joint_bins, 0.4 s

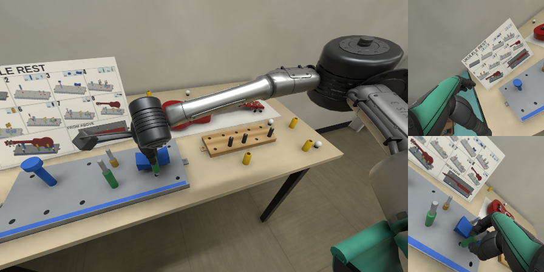R joints 107 31 -103 120 -124 79 -86, 459 -9 110, 0 0 -100, 100 1 0, 12, tips 16 31 124, 24 58 126, 6 59 125, -10 43 56, -22 42 51. L joints 4 90 36 109 89 -86 19, 448 419 325, 0 -1 -100, -100 0 0, 96, tips 15 12 123, 21 -106 124, 4 -106 125, -13 -107 122, -28 -104 102. Torso joints 236. Base. Head -20 36. Camera 141 -30 470, 68 -28 -68, -34 -94 5

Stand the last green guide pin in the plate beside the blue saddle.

126 129 126 130 121 125 132 0 128 128 128 128 128 128 128 128 128 128 128 128 128 128 128 128 128 128 128 128 128 128 255 128 128 128 128 128 128 128 128 128 128 128 128 128 128 128 128 128 128 128 128 128
